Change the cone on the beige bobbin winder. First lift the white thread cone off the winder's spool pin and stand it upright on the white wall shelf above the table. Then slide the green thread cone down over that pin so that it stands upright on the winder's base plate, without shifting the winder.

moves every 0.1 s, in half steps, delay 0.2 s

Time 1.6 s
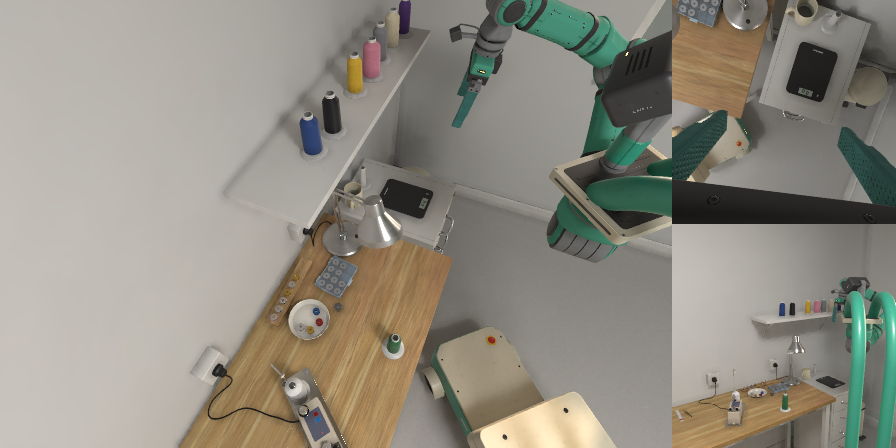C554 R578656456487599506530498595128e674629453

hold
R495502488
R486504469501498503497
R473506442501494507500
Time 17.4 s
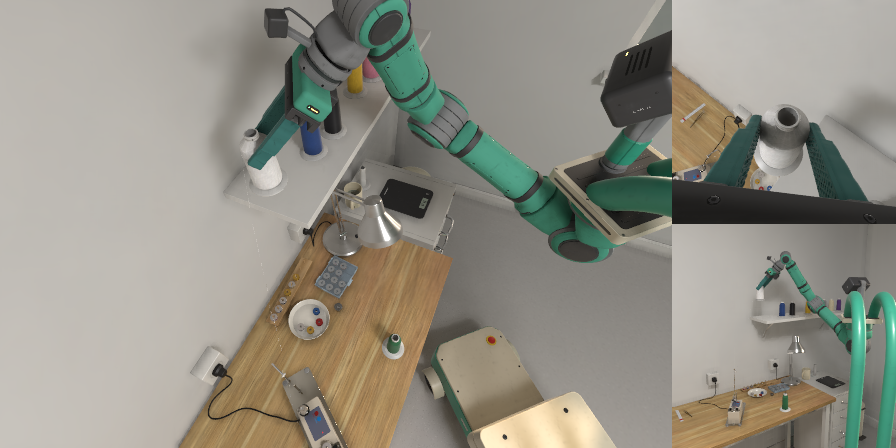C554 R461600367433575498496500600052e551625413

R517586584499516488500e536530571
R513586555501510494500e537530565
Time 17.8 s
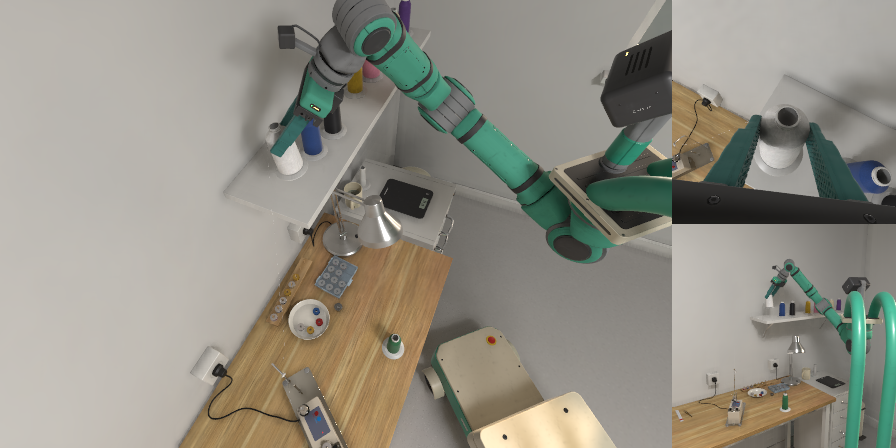C554 R465618387440580507511500599052e560630429

R500524500
R502508501
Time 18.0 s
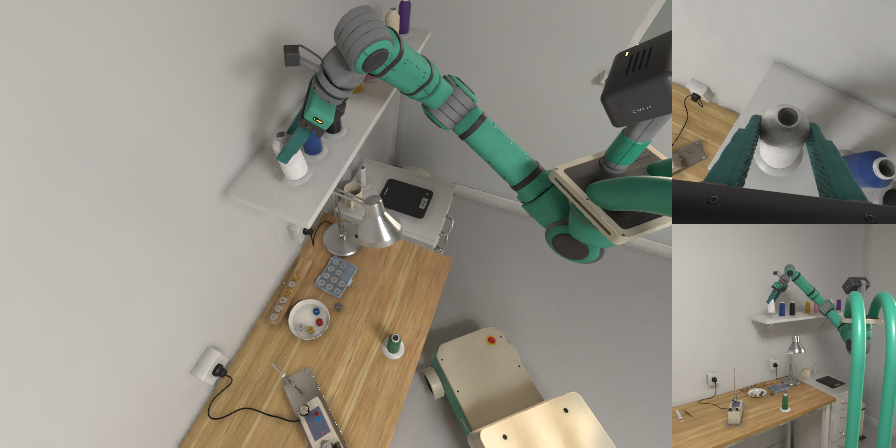C554 R465625390441581508514500599052e562632432

hold
R500498500
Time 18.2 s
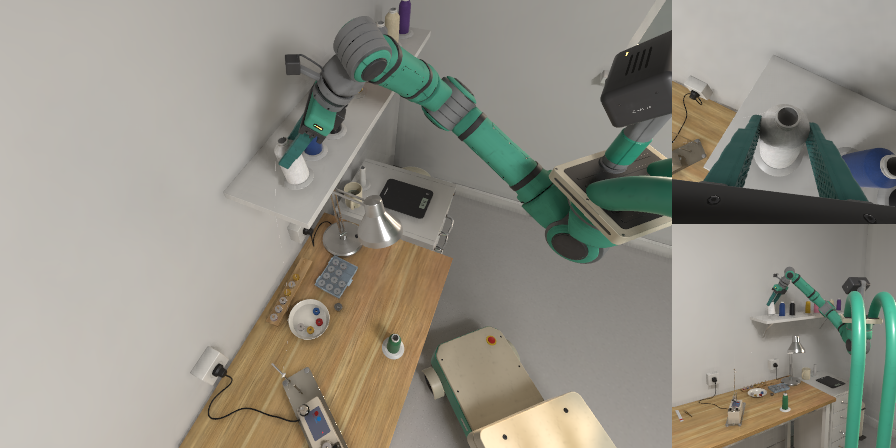C554 R465627390442581508513500599052e562633432

hold
hold
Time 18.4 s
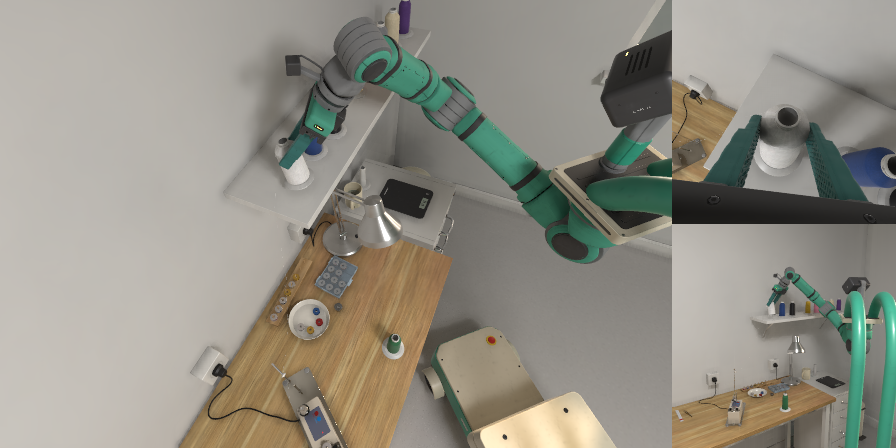C554 R465627390442581508513500599052e562633432

hold
R500508500502500510500
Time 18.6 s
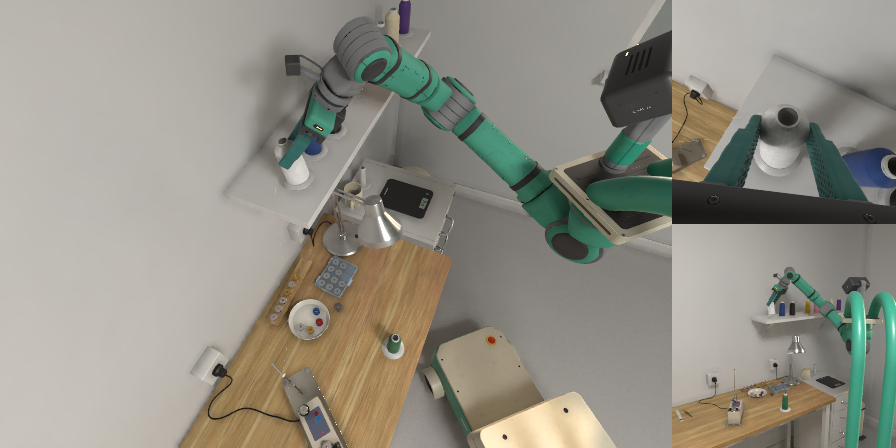C554 R465627390442581508513500599052e562633432

R500516500502500519500
R501520503503500521500
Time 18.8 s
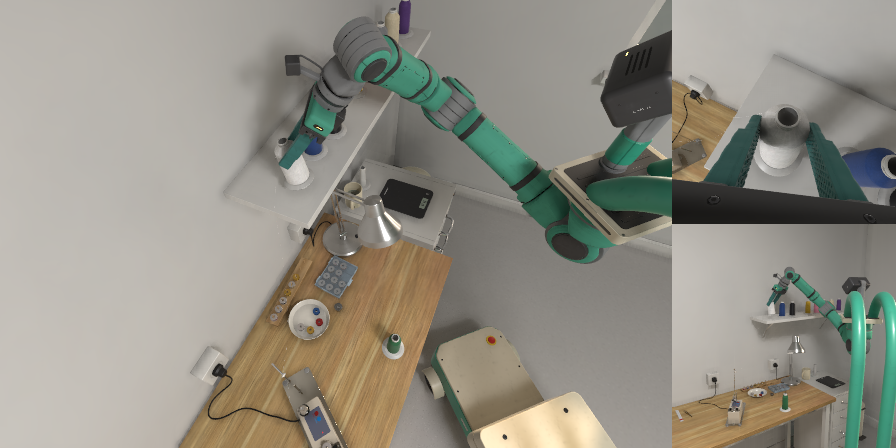C554 R465628389440580508513500599052e562634434

R500518500501498516500
R501516498500498509500
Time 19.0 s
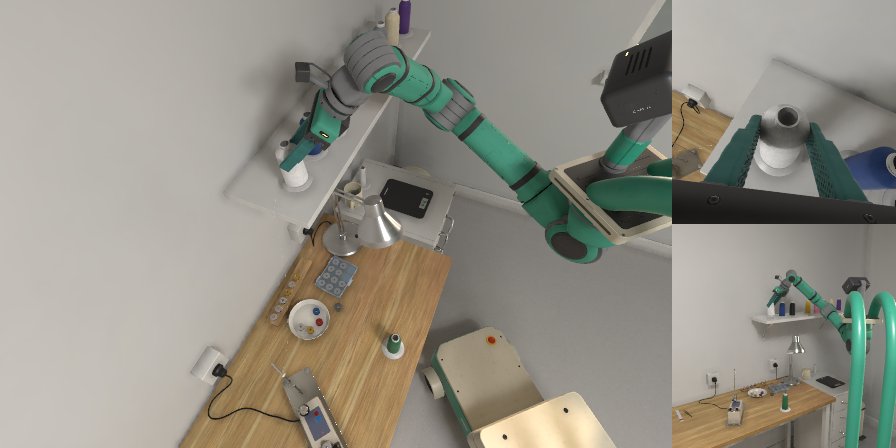C554 R465630390434574509514500599052e564638438

R501514498
hold
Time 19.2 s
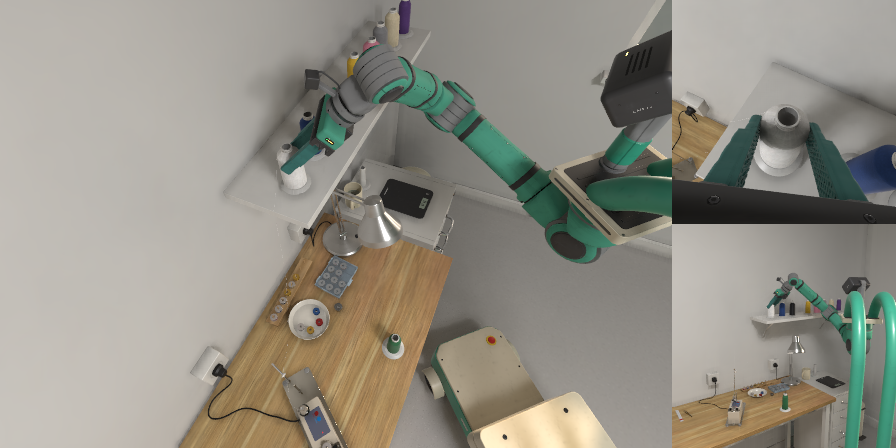C554 R465632390431572509513500599052e565641440

hold
hold
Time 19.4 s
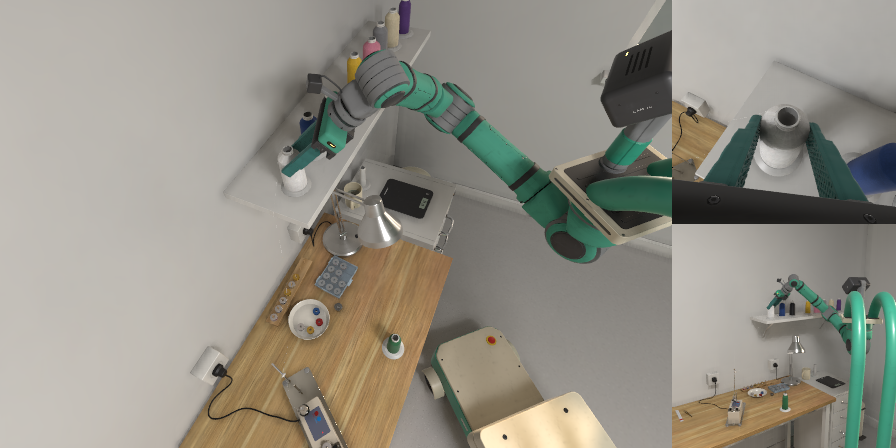C554 R465633389431571509513500599052e565642440

R500500500500502500533
hold
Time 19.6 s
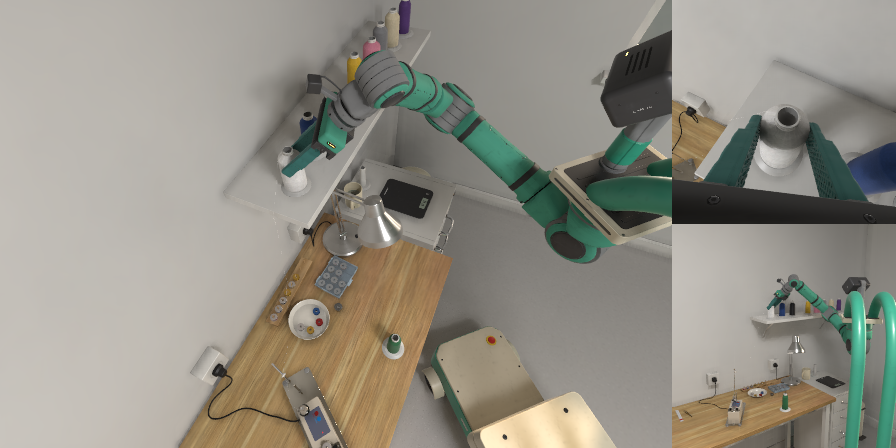C554 R465633390431572509513500599052e565642440

hold
hold
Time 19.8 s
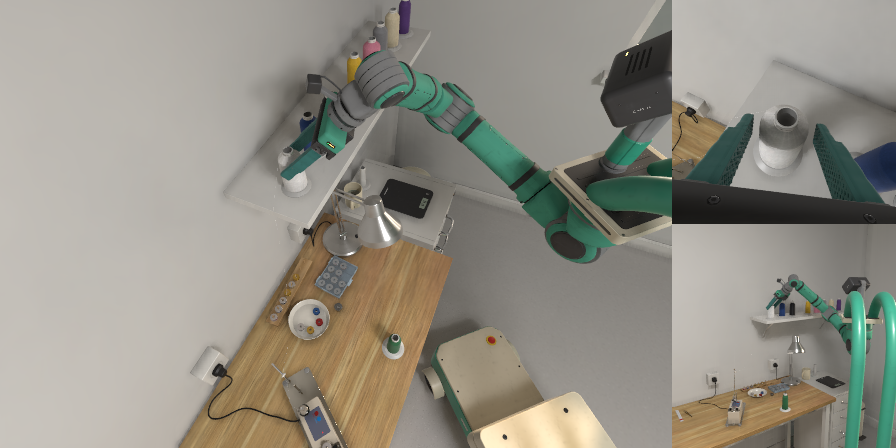C554 R465633389431572509514500599085e565642440

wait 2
R522496500
R546494496
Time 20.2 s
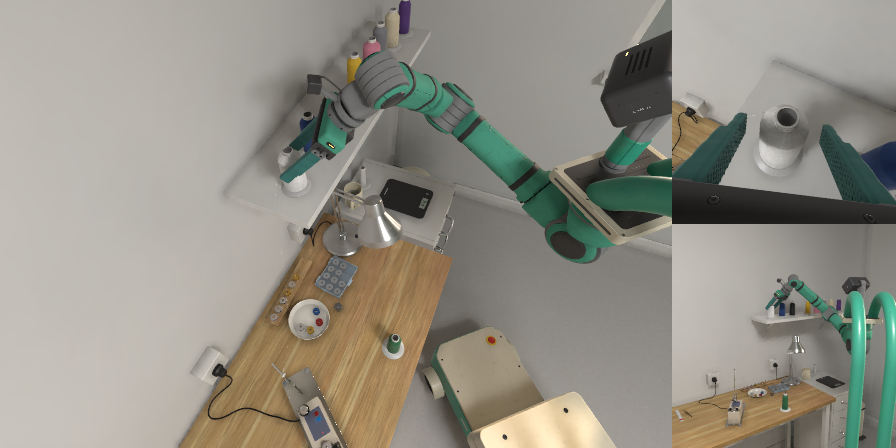C554 R465633389431572509514500599085e565642440

R577492489e546480529
R598500477e563466535
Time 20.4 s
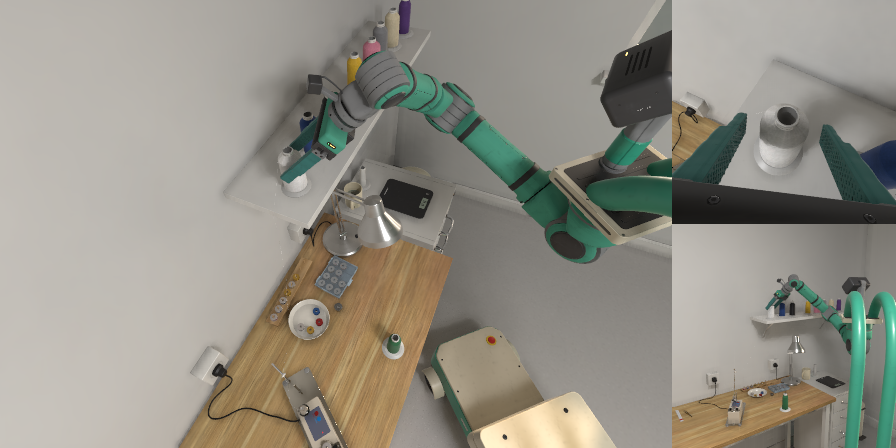C554 R468632389431571509514500599085e567642442

R611516461501502498500e551474527
R604538442499504497500e540468513
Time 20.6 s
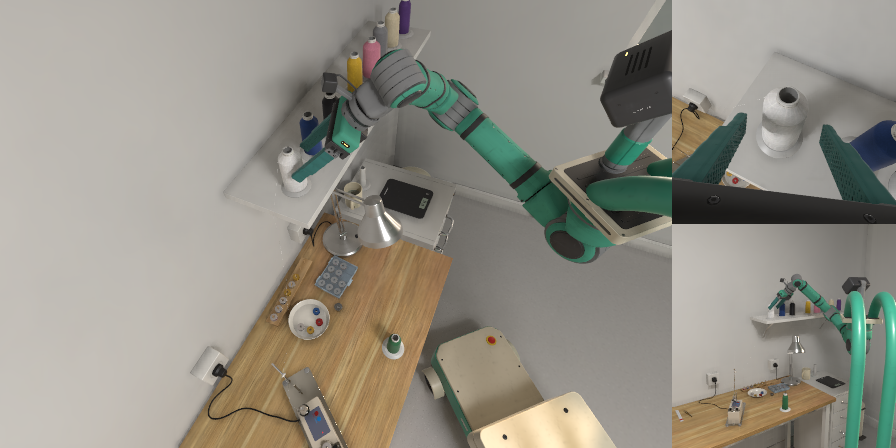C554 R477632388430571509514500599085e574638445

R583562425498510495500e524458496
R563580417499514493503e494462477
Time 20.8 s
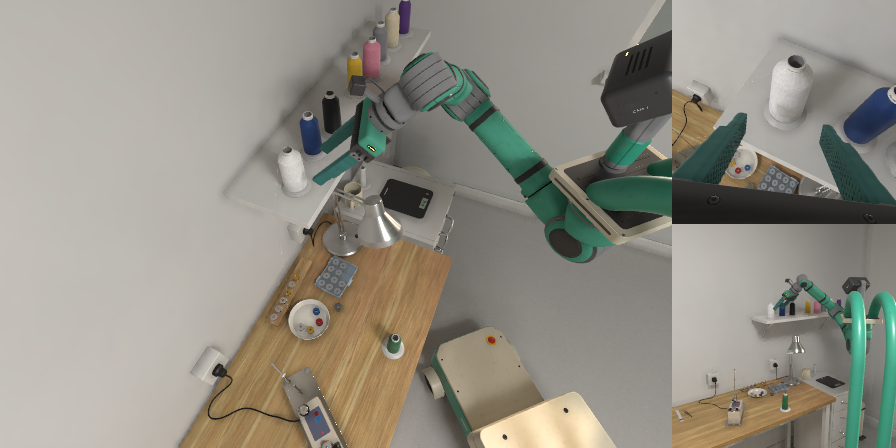C554 R489634383430571510515500599085e578636447

R543592408498512490500e459476460
R535594406497512492500
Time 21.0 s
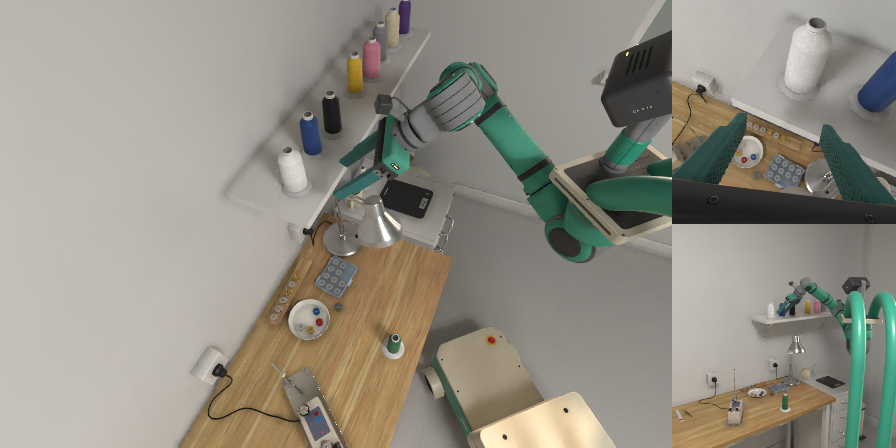C554 R497641375432572513519500598085e578631445

R530594408499512493500
R531594409499512493500
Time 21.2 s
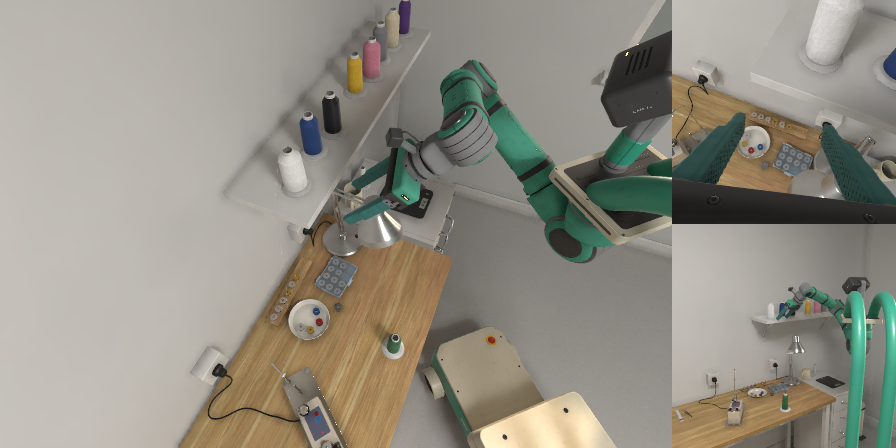C554 R501651365434574516524500597088e572629440

R531594409496512494500
R531594409496512494500
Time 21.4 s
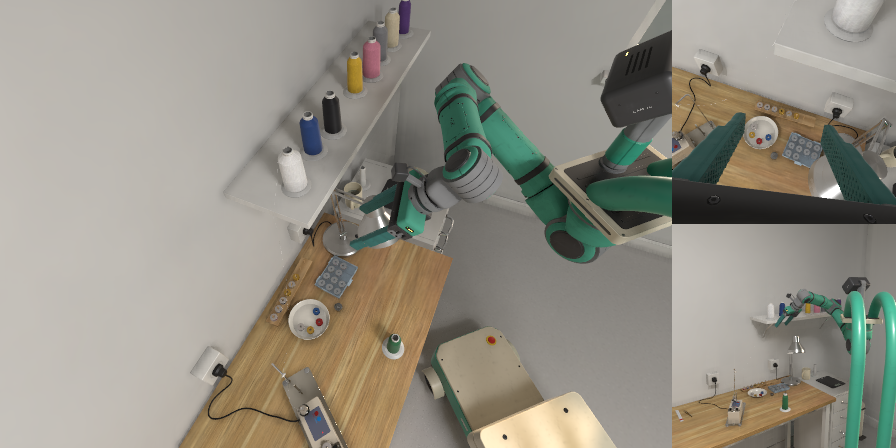C554 R504661355436575519528500596088e565628433

R532598413498512495500
R532602417499512493500
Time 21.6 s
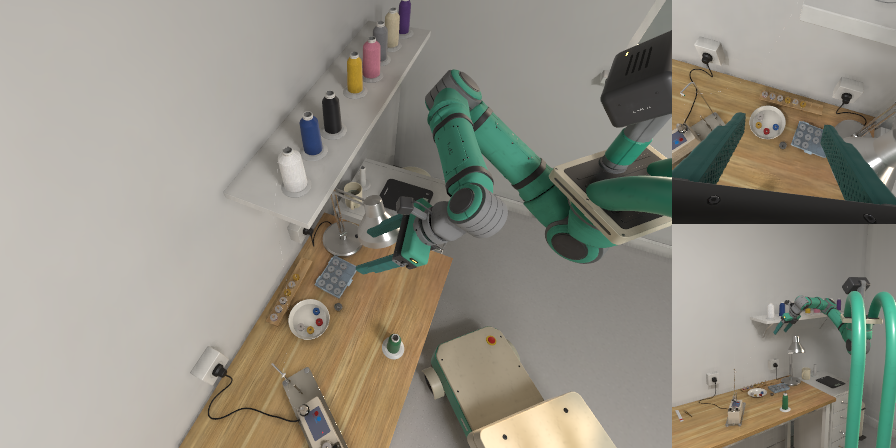C554 R507672345438576521533500594088e557627424

R533608427497514492500
R535612437496514494500e439536415
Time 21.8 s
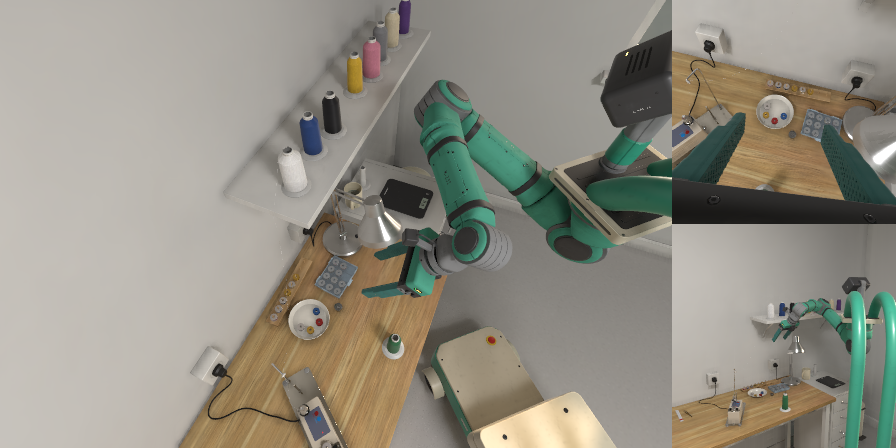C554 R511682336441577524537500593088e549629413

R536618449496512494500e446546424
R537624460495512493500e451560436
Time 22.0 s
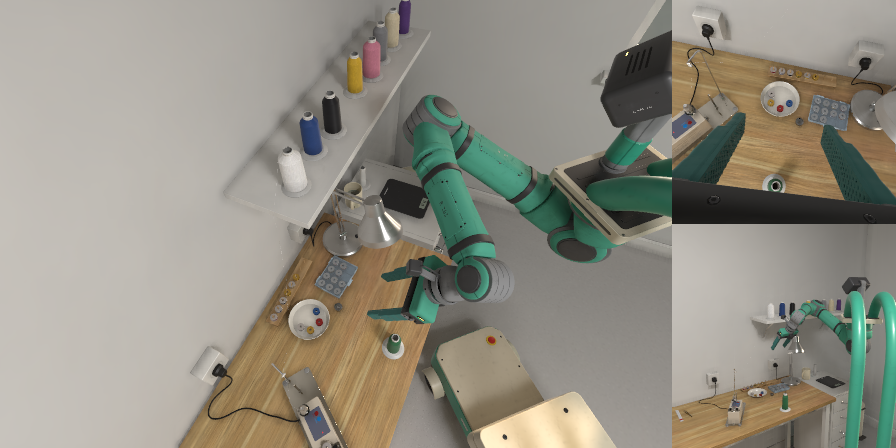C554 R514694329444579527543500590088e542632404

R536628476495506491500e463556457
R537630489494502490500e479538474
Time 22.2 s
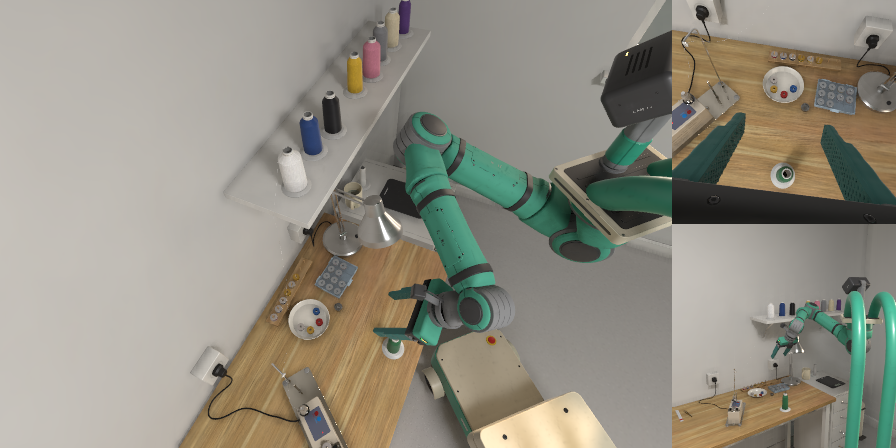C554 R518707323447580528547500588088e537638396

R536630504494500490500e483550494
R535628515494498490503e483572512
